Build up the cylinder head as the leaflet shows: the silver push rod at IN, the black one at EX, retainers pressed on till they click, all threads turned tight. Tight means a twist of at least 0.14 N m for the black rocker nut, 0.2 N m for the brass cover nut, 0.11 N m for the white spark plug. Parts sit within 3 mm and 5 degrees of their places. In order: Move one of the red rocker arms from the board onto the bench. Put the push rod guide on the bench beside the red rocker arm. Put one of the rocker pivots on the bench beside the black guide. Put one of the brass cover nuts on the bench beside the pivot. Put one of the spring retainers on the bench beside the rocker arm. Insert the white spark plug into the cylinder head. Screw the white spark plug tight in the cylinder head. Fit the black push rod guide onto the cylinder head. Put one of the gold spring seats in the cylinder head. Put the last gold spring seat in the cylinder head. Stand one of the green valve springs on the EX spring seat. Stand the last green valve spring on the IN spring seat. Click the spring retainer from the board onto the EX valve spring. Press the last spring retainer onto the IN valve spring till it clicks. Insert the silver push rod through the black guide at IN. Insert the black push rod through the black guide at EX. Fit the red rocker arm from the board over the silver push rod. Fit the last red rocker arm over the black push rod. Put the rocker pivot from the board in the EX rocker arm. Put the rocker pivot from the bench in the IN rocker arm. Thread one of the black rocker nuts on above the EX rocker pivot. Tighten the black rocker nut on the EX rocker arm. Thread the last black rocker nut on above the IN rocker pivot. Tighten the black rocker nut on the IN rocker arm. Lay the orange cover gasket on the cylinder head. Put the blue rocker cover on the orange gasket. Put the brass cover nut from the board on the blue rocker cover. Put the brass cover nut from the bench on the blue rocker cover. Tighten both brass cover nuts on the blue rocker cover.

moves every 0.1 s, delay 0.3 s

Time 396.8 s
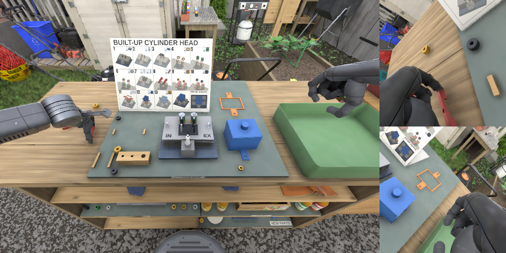C547 R580563323501600500474500597016t518525606i517568608m506543574r490540566l478539559e635543251 L401618350472596491529500404045t516495626i516413627m506455563r490457556l478458551e371552278 E500545

L503506503493500522500
L502507503494500518500
L501508503496500511500
L500510502498500506500
L499509501
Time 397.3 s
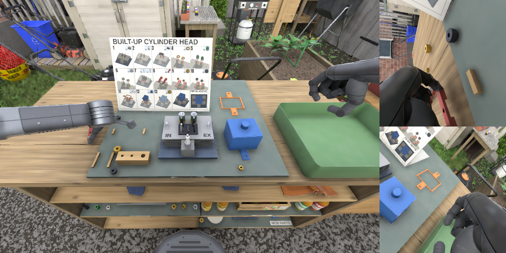C548 R580563323501600500474500597016t518525606i517568608m506543574r490540566l478539559e634543251 L401618350438576481529500404045t516495626i516413627m506455563r490457556l478458551e381551292 E500545

L499507502
hold
hold
hold
hold
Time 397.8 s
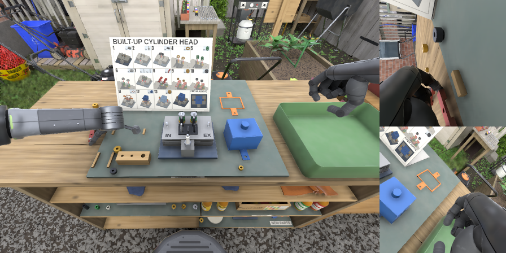C548 R580563323501600500474500597016t518525606i517568608m506543574r490540566l478539559e634543251 L401621350432571479529500404045t516495626i515413627m506455563r490457556l478458551e386553297 E500545

L499504502
Lt502488500
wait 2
L499505502i501512499
L499506502e491493491
L499506502
Lt503489500i501509500
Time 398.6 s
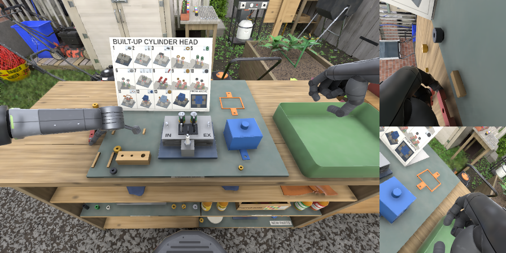C548 R580563323501600500474500597016t518525606i517568608m506543574r490540566l478539559e634543251 L401621350432571480529500404045t515495626i515413627m506455563r490457556l478458551e386554297 E500545

Lt501496500i500503500
Lt501500500i500499500
Lt501501500i501498500
Lt501502501i501498501
Lt501503501i501498501
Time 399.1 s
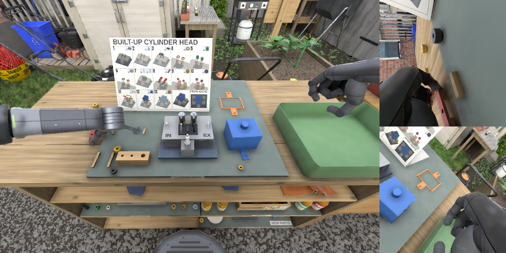C547 R580563323501600500474500597016t518525606i517568608m506543574r490540566l478539559e634543251 L401621350432571480529500404046t514495625i514413626m506455563r490457556l478458551e386553297 E500545

Lt501503501i501497501
Li501497500
Lt502502500i502497500
Lt502506499i502492499m500501511r500502510l501503508
Lt502500500i502500500m500501510r500502509
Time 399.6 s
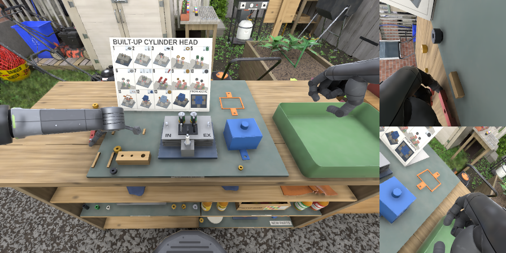C547 R580563323501600500474500597016t518525606i517568608m506543574r490540566l478539559e634543251 L401621350432571480529501404051t513499626i514410627m506455563r490457556l478458551e386553297 E500545

Lt501492501i501509501m500500505r500501504l500501503
Lt501486502i501515501m500500497r500500497l501499498
Lm500500497r500500497
L498499501t502493501i502509500m500500497r500500497l501499498
L498492501m500500497r500500497l500500498
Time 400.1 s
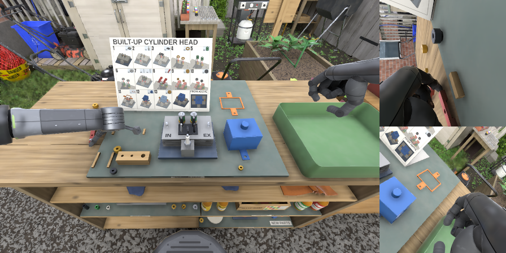C548 R580563323501600500474500597016t518525606i517568608m506543574r490540566l478539559e634543251 L401621350432571480529501404047t513497627i514412627m506456570r490459562l479461556e386553297 E500545

L499485502m500500497l500500498
L500484502t499496500i500504500m500500497r500499497l500500498
L499490502t499499500i500501500m500500497l500499498
Lt499502499i500498499m500499498
Lt500503499i500497499r499499500
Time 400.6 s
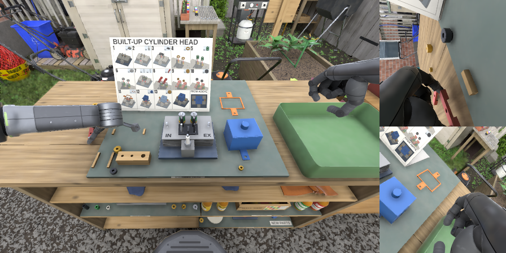C548 R580563323501600500474500597016t518525606i517568608m506543574r490540566l478539559e635543251 L402616350432571480529500404047t515497627i515414627m506456565r490459558l479460553e385551296 E500545

Lt500503499i500497500m500500502r499499501l500500501
Lt501506498i500490499m500503509r500502505l500501507
Lr500502508l501502507
Lm500500506
Lt500502500m500498504r500500501l500500499
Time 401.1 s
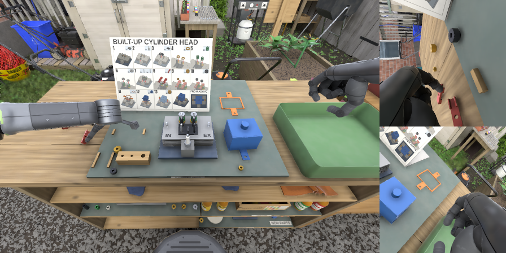C548 R580563323501600500474500597016t518525606i517568608m506543574r490540566l478539559e635543251 L401614350432571480529500404052t514500626i515409626m506456565r490458558l478459553e385550296 E500545

Lt500502500i501498500m500498508l500500499
Lt500504500i504496500m499492528r500500499
Lt500506499i506496500m499467545r500500501
Lt500506499i506496500m500445542r500500502l500500501
Li502496499m501452522l500500502
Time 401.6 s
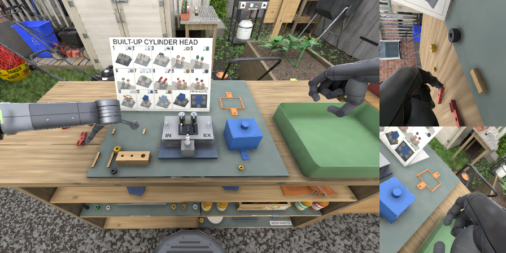C548 R580563323501600500474500597016t518525606i517568608m506543574r490540566l478539559e635543251 L401614350432571480529500404063t515506624i517400625m505456584r490460563l478461558e385550296 E500545

Li503498499m501472505r500500502
Lm501486499
Lm500492499
L499502502500501499500t500497501i500502500m500504499
L499502502500502498500t500491502i500507500m500512500
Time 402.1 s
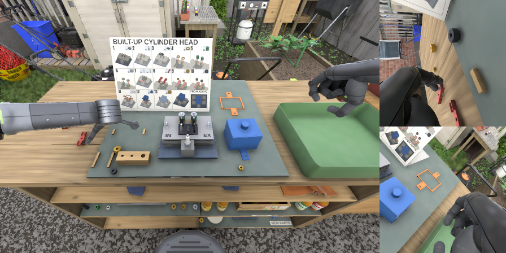C548 R580563323501600500474500597016t518525606i517568608m506543574r490540566l478539559e634543251 L401614350432571480529500404096t515512623i523398625m506398626r490460566l478461560e385550296 E500545

L499501502500505497500t500486501i500508499m500512500
L498500501499510495500t500487500m500512500
L498499500499514493500t500490499i500507499m500512500
L498499500499516491500t500490500i500511500m500512500e472491462
L498499500499518490500t500487500i500512500m500512500
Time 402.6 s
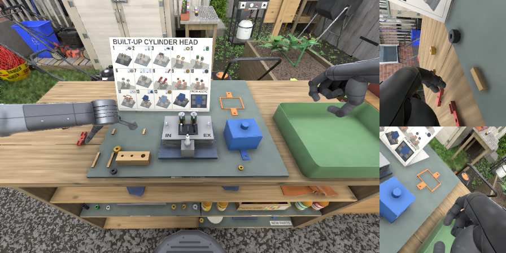C548 R580563323501600500474500597016t518525606i517568608m506543574r490540566l478539559e634543251 L401614350434574485521499402075t515498625i523408625m506409625r490460566l478461560e381550292 E500545

L497498500499519490500t500488500i500512500m500512500
L497499500499519490500t500490500i500512500m500512500
L497498501499519490500t500491500i500511500m500505500
L497498501499519490500t500492500i500505500m500504500
L496499500498519490500t500497500i500503500
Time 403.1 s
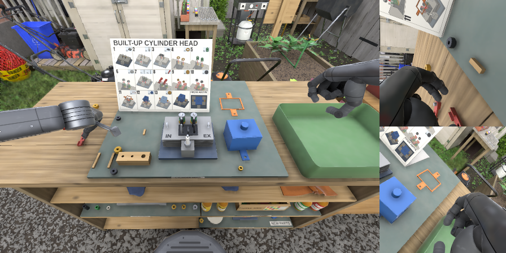C547 R580564324501600500474500597016t518525606i517568608m506543574r490540566l478539559e635543251 L401613350446584504488496401040t515482624i523425625m506428625r490460566l478461560e371549277 E500545

L496499500498519490500t500501500i500501500m500501500
L496499501497519490500t500496499i500504499m500503499r500499499l501500499
L496499502495519491500t500499500i500501500m500501500r500499500l501500500
L495498502494519492500t500493499i500503499m500503499r500500499l500500499
L496499502493519493500t500500501i500499500m500499500r500500501l500500501
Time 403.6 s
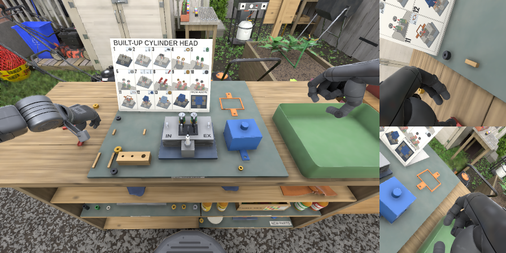C547 R580564324501600500474500597016t518525606i517568608m506543574r490540566l478539559e635543251 L401612350463591516457498410029t515477624i523432625m506432625r490460566l478461560e366550265 E500545

L496499502492519494500t500501500
L496499502492519494500i500498501m500498501
L496499502492519493500t500501500
L497499503492520493500
L497499503492520493500
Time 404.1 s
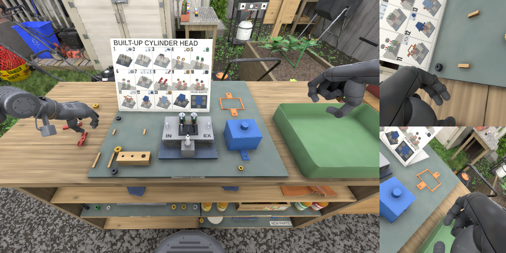C547 R580564324501600500474500597016t518525606i517568608m506543574r490540566l478539559e635543251 L401610350480597515429496430025t515474624i523433625m506433625r490460566l479461560e365550262 E500545

L496500503492519494500
L496502503493517494500e500498502
L497506503494515495500e500497500
L497512503496510497500
L497515503497506498500
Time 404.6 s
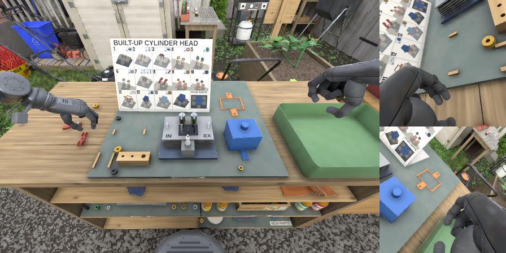C547 R580564324501600500474500597016t518525606i517568608m506543574r490540566l478539559e635543251 L400609350497600504408499461027t515474624i524432626m506432625r490460566l479461560e369550273 E500545

L497513502
L498509502
L497505503
hold
hold
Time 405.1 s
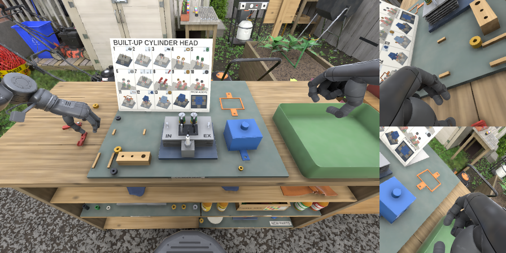C547 R580564324501600500474500597016t518525606i517568608m506543574r490540566l478539559e635543251 L401614349501600500404501471027t515474624i523432626m506432625r490460566l479461560e371552277 E500545

hold
hold
hold
L496502502
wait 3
L493499501500501500500
L489495499500502500500
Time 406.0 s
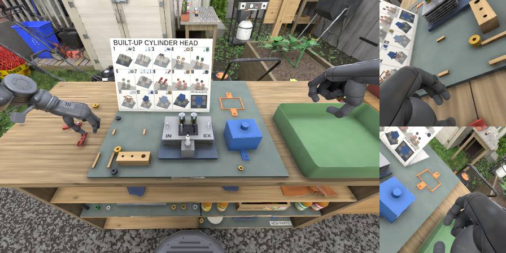C547 R580564324501600500474500597016t518525606i517568608m506543574r490540566l478539559e635543251 L400614349500600500404501471027t515474624i523432626m506432625r490460566l479461560e371552277 E500545

L483494496499504500500
L480495495499505500500
L482501496500504500500
L486507498500503500500
L491510500
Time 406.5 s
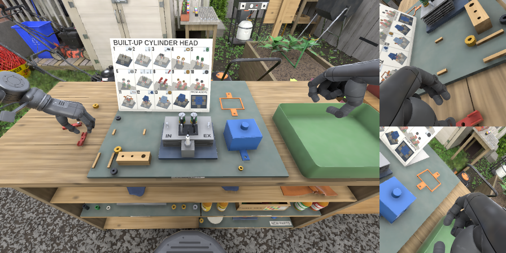C547 R580564324501600500474500597016t518525606i517568608m506543574r490540566l478539559e635543251 L395611347500600500403500476027t515474624i523432626m506432625r490460566l479461560e370551276 E500545

L495509502
hold
hold
hold
Lt500501500i500498500
